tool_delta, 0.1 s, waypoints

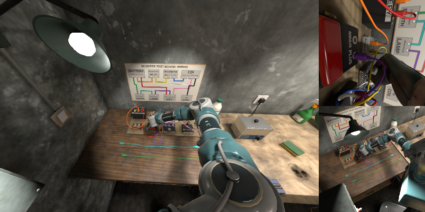R 37 663 611, 67 65 35, -46 -1 89, 0, tips 13 42 123, 17 52 124, 7 45 65, -10 42 57, -22 41 51. Base. Camera 718, 0 66 75, 100 0 0

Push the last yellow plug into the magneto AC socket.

R500500499500500500506t502490502i499510501m500499509r500498509l501498506 B500500500
